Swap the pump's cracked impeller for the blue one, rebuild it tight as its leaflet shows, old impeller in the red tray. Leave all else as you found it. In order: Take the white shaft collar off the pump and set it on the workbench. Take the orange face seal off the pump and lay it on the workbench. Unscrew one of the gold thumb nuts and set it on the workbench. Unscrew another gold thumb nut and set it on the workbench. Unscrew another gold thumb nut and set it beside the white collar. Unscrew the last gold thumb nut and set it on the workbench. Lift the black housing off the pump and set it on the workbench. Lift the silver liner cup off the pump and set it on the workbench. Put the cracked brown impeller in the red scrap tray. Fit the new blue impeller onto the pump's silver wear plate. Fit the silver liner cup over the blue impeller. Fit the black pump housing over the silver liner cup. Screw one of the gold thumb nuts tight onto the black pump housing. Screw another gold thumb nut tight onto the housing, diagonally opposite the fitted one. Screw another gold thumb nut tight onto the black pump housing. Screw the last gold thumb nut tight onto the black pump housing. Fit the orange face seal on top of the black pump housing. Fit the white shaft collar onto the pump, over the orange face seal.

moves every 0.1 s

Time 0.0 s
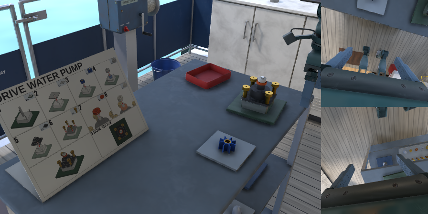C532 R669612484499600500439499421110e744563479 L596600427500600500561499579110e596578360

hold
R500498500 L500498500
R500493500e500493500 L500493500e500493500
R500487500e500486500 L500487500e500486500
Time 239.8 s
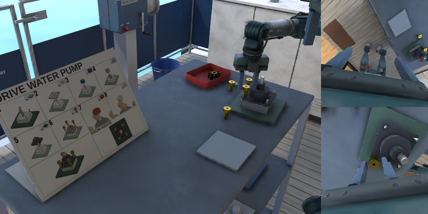C532 R578637506499600499599501510038e637594554 L582562403500600501491499600110e627540354

R499500500500440500500
R499500500500440500500
R500500500500440501500
R500500500500440501500
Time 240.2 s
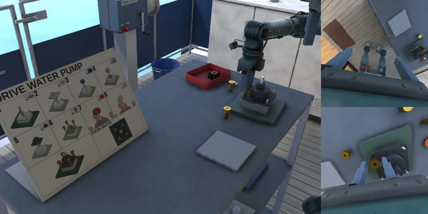C532 R578637506499600499554502584038e637593554 L582562403500600500491500600110e627540354

R500500501500441500500
R500500500501441500500
R500500500501441501500
R500499500500440501500e501494502
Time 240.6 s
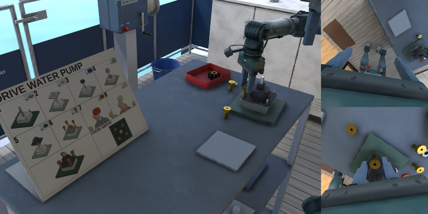C532 R578637506498600499468500595038e637593554 L582562403500600500491500600110e627540354

R500500500500440500500
R500500500500440500500
R500500500500441500500
R500500500501441500500
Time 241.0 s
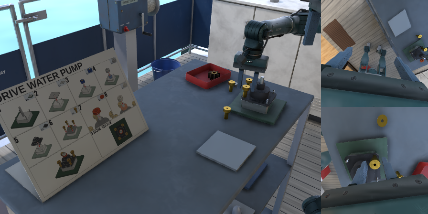C532 R578637506499600499406499534038e637591555 L582562403500600500491500600110e627540354

R500500500501440500500
R500500500500440500500
R500500500500440500500
R500500500500441500500
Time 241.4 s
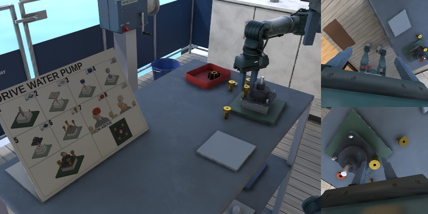C532 R578637506498600499415498448038e637591555 L582562403500600500491500600110e627540354

R500500500500441500500
R500500500500440501500
R500500500500440501500
R500500500501440500500e500495501
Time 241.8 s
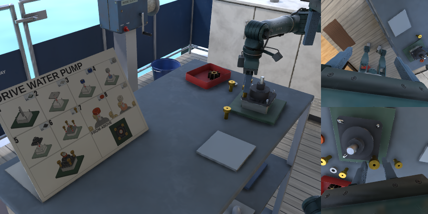C532 R578637506498600498487498401038e637590555 L582562403500600500491500600110e627540354

R500500500501444500478
R500500500500465500500
R500500500500487500500
hold
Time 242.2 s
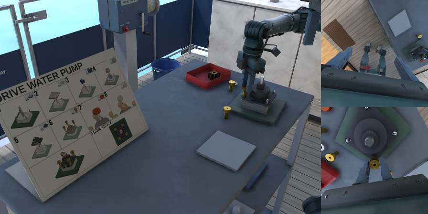C532 R578637507498600498530499404026e637589555 L582562403500600500491500600110e627540354

R500500499500504500500
R500500499500523500500
R500500499500543500500
R500500499500552500500
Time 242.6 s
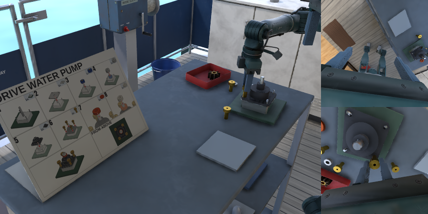C532 R578637506498600499487498401026e637589555 L582562403500600500491500600110e627540354

R500500499499553500500
R500500500499553500500
R500500500499554500500
R500500500499554500500
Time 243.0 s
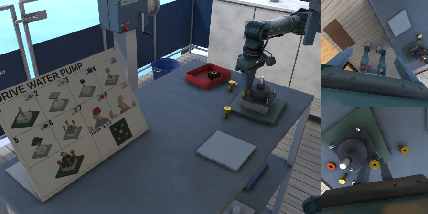C532 R578637506498600499419498441026e637590555 L582562403500600501491499600110e627540354

R500500500499554500500
R500500500499554500500
R500500500499554500500e501499501
R500500500499553500500
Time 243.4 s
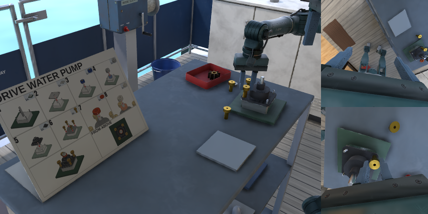C532 R578637506499600499402499517026e636591555 L582562403500600500491500600110e627540354

R501500500499554500500
R501500500499554500500
R501500500499554500500
R501500500500554500500
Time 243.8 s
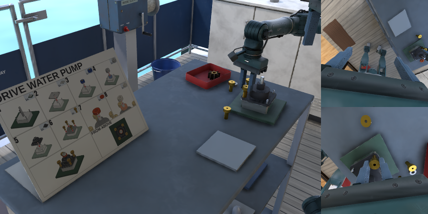C532 R578637506498600499445500583026e637592555 L582562403500600500491500600110e627540354

R501500500500553500500
R501500500499553499500
R501500499499552499500
R501500499499545500500
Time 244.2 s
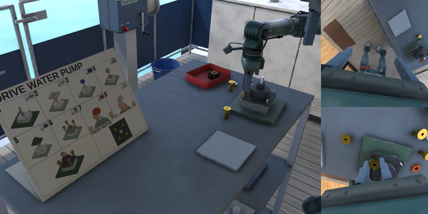C532 R578637507499600499519501598026e637593554 L582562403500600500491500600110e627540354

R501500499499538500500
R501500499499534499500e501499501
R501500499499533499500
R501500499499533500500
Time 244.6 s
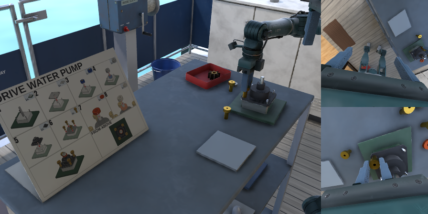C532 R578638507499600499565501576026e637593554 L582562403500600500491500600110e627540354

R501500499499533500500
R501500499499533500500
R500500500500500500500
hold
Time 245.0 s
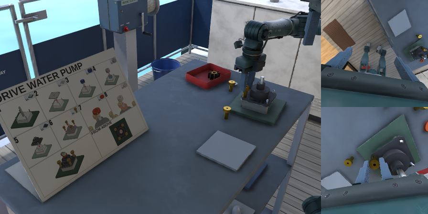C532 R578638507499600499579502562026e637594554 L582562403500600500491500600110e627540354

hold
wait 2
R500500500500499500512
hold
hold
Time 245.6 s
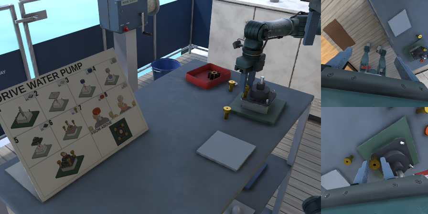C532 R578638507499600499578502563037e637594554 L582562403500600501491499600110e627540354

hold
hold
R501492501500497500500
R501481502500493500500
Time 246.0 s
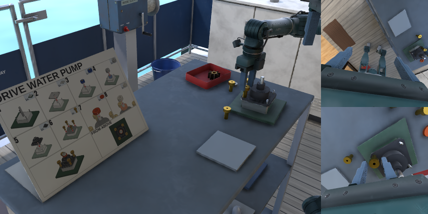C532 R578635507499600499576502565038e637593554 L582562403500600500491500600110e627540354

R505478514500480500500
R510484531501463500500
R516492546501453500500
R519498553500451499500
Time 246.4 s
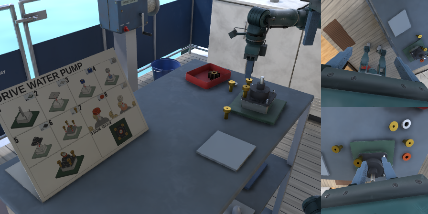C532 R583629522499600500530501596038e645588560 L582562403500600501491499600110e627540354

R520503556500450499500
R519509556500449499500
R517519549500450500500
R514529539500450500500
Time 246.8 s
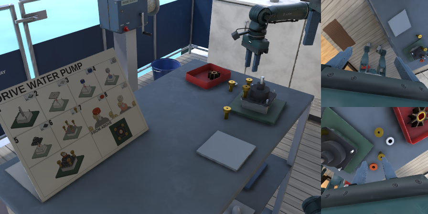C532 R591635544499600499457500590038e662582567 L582562403500600501491499600110e627540354

R509531524501460500500
R503526510501476500500
R500516502500488500500
R500507500
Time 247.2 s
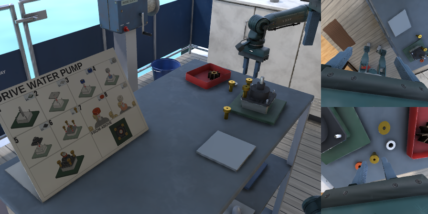C532 R592645548499600500430500571038e665581568 L582562403500600501491499600110e627540354

hold
hold
R500501500
R500508500
R501516500
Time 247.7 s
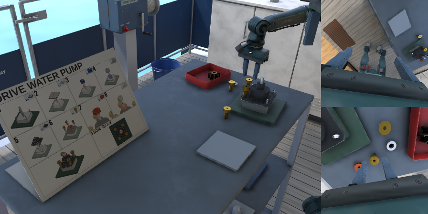C532 R593647548499600500430500571038e665582568 L582562403500600501491499600110e627540354

R501516500
R500511500501500500500
R500505500
R500502500
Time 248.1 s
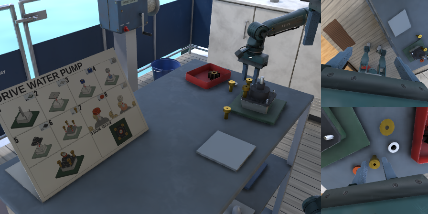C532 R593651548499600501430499571038e664583568 L582562403500600500491499600110e627540354

hold
R500500500500500500462
hold
hold
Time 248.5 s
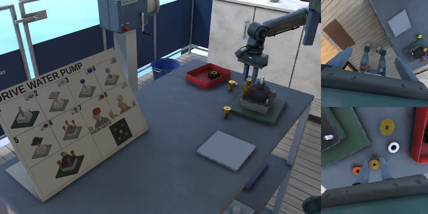C532 R593652548499600501430499571026e664583568 L582562403500600500491500600110e627540354

hold
hold
hold
R500486499500487500500
R501472498499472500500
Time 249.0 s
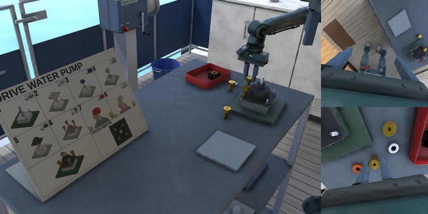C532 R593648548499600500421499561026e665582568 L582562403500600500491500600110e627540354

R502465496499459499500
R503464491500450499500
R505466485500446500500
R508469480500445500500
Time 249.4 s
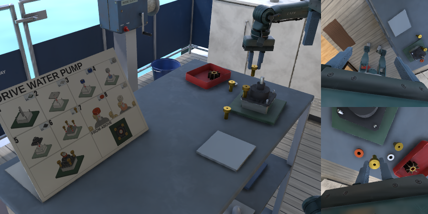C532 R595633543499600500400499491026e666580568 L582562403500600500491500600110e627540354

R511476475500446499500
R512481470500445499500
R512487467499445500500
R513491466499445500500
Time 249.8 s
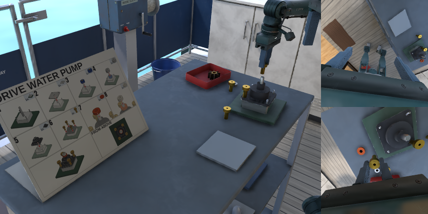C532 R600625530498600500440499420026e666579568 L582562403500600500491500600110e627540354

R514495465500445499500
R514499465500445499500
R513505467500445500500e489502498
R512510472500448500500
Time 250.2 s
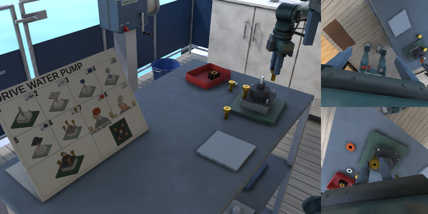C532 R606626516498600500518500402026e661581567 L582561403500600500491500600110e627540354

R508514483499465500500
R503517493499484499500
R500511499500495500500
R500504500
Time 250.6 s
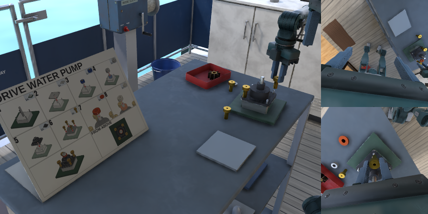C532 R607631513499600500541500409026e660582567 L582562403500600500491500600110e627540353

hold
hold
R500500501
R499501501
R499502502499500500500
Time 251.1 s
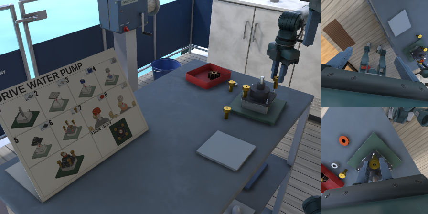C532 R607632513499600500541500409026e660582567 L582562403500600500491500600110e627540353

R499504501
R500505501
R500505500
R500504500
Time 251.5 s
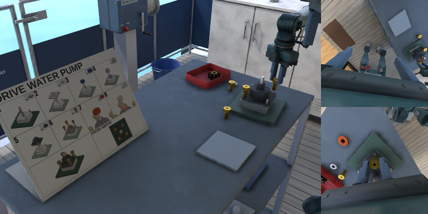C532 R607634513499600499541499409026e661582567 L582562403500600500491500600110e627540353

R500505500
R500505500
R500505500
R500505500
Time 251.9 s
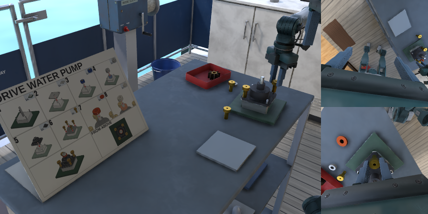C532 R607636513499600499541500409026e661583567 L582562403500600500491500600110e627540353

R500505500
R500504500
R500500500
hold
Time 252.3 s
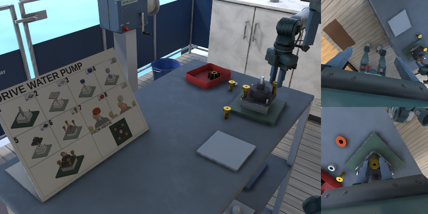C532 R607637513499600499541499409026e661583567 L582562403500600501491499600110e627540353

hold
hold
hold
hold
R500500500500523500500
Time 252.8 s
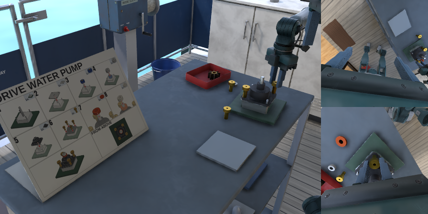C532 R607637513499600499537499407026e661583567 L582562403500600500491500600110e627540353

R500500500500546500500
R500500500500554500500
R500500500499555500500
R500500500499555500500
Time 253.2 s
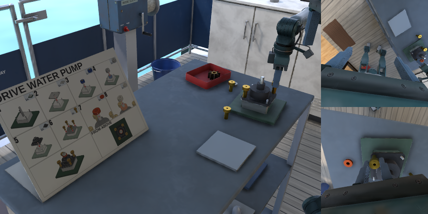C532 R607637513498600499458499409026e661583567 L582562403500600500491499600110e627540353

R500500500499556499500
R500500500499556500500
R500500500499555500500
R500500500499555500500
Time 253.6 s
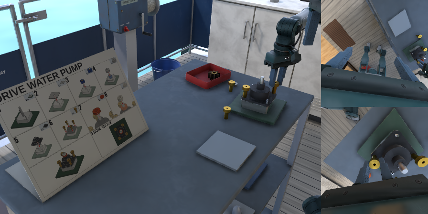C532 R607637513499600499405498470026e661583567 L582562403500600500491500600110e627540353

R500500500499555500500
R500500500499556500500
R500501500499556500500
R500501500500555500500
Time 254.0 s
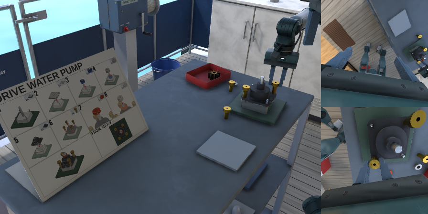C532 R607637513498600499414499550026e661584567 L582562403500600501491499600110e627540353

R500501500500555500500
R500501500499555500500
R500501500499555500500
R500501500500555500500
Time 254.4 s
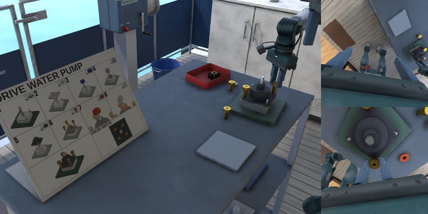C532 R607637513498600499478500598026e661584567 L582562403500600501491499600110e627540353

R500501500499556499500e499498500
R500501500499556499500
R500501500499555499500
R500501500499555500500
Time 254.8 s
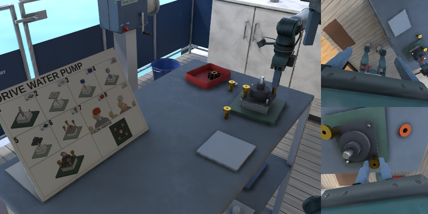C532 R607637513499600499557501582026e661583567 L582562403500600501491499600110e627540353

R500501500499555500500
R500501500499556500500
R500501500499556500500
R500501500499555500500
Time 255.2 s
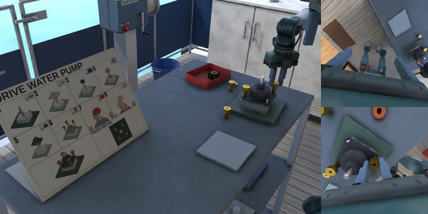C532 R607637513499600499599501513026e661584567 L582562403500600501491499600110e627540353

R500501500499551500500
R500501500499532500500
R500501500499512500500
hold
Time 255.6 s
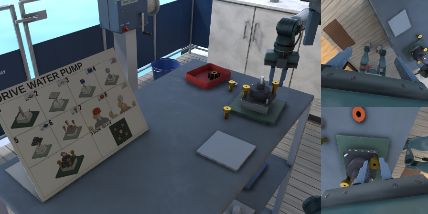C532 R607637513499600499596501473026e661584567 L582562403500600501491499600110e627540353

hold
R500502500500475500512
R500501500501450500500
R500501500500440500500
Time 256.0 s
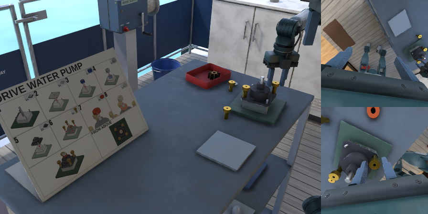C532 R607637513499600500598501520038e661584567 L582562403500600500491500600110e627540353

R500500500500439500500
R500500501500440500500e499496500
R500499500500440501500
R499499500500440501500
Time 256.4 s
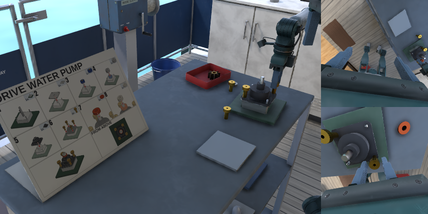C532 R607637513499600499545501589038e661583567 L582562403500600500491500600110e627540353

R500500500501440500500
R500500500501441500500
R500500500500441500500
R500500500500440500500
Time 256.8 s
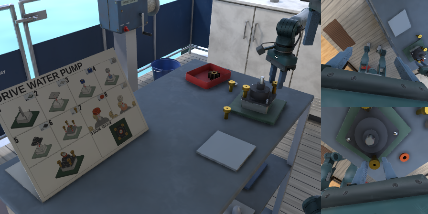C532 R607637513499600500458500591038e661584567 L582562403500600500491500600110e627540353

R500500500500440500500
R500500500500440500500
R500500500500440500500
R500500500500440501500
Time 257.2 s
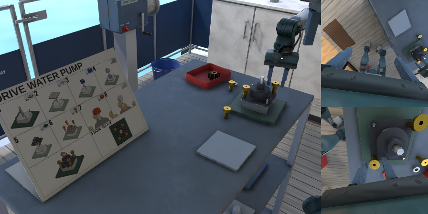C532 R607637513498600499403499524038e661584567 L582562403500600500491500600110e627540353

R500500500500440501500
R500500500500441500500
R500500500501441500500
R500500500501440500500
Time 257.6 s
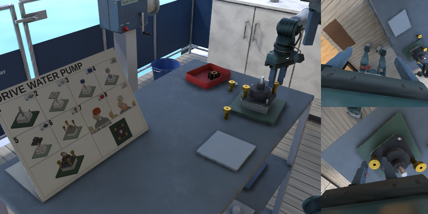C532 R607637513498600499421498439038e661584567 L582562403500600500491500600110e627540353

R500500500500440500500
R500500500500440500500
R500500500501440500500
R500499500501440500500e498497500
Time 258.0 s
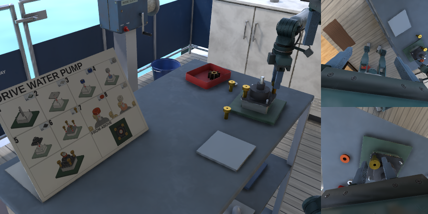C532 R607637513499600499499499400038e661584567 L582562403500600500491500600110e627540353

R500499500500445500478
R500500500500466500500
R500501500500487500500
hold
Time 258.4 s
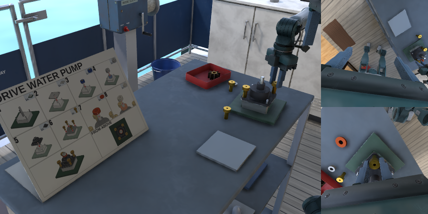C532 R607637513499600499540499408026e661583567 L582562403500600500491500600110e627540353

hold
hold
R500500500500505500500
R500500500500525500500
R499500500500547500500
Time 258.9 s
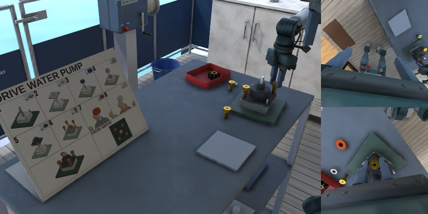C532 R607637513499600499525499403026e661583567 L582562403500600500491500600110e627540353

R499500500500558500500
R499500500500560500500
R499500500499560500500
R500500500499560500500
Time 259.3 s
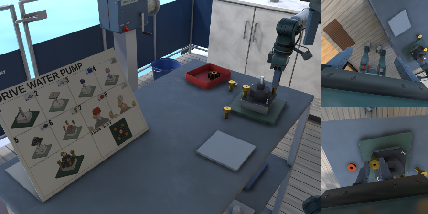C532 R607637513499600499441498419026e661583567 L582562403500600501491499600110e627540353

R499500500499560500500
R499500500499559500500
R499500500499560500500
R500500500500560500500
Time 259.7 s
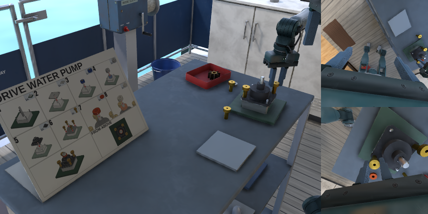C532 R607637513499600499400499495026e661584567 L582562403500600500491500600110e627540353

R500500500500560500500
R500500500499560500500
R500500500500560500500
R500500500500560500500
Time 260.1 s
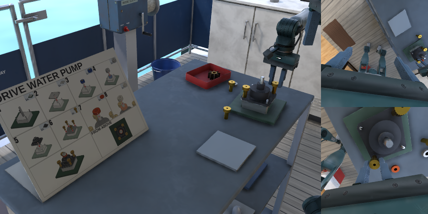C532 R607637513498600500434499575026e661584567 L582562403500600500491500600110e627540353

R500500500499559500500
R500500500499559500500e499495500
R500500500499560500500
R500500500499560500500
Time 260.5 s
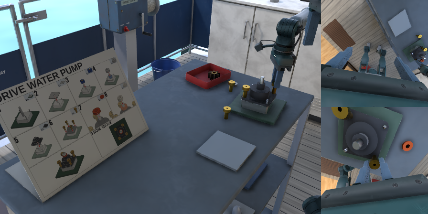C532 R607637513499600500517501599026e661583567 L582562403500600501491499600110e627540353

R500500500499560500500
R500500500499560500500
R500500500499560500500
R500500500499560500500
